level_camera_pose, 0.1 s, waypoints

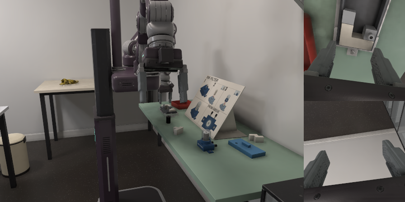R 29 139 566, 4 92 -38, 97 6 24, 94. L 92 425 1613, 1 100 0, -96 1 -27, 63. Base. Camera 1284, 0 25 97, 100 1 0
R507535392504592462597506524094 L523606653501600500404501473063 B500500500

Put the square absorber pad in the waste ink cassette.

R507535392503593462597506524094 L523606653501600501403501474063
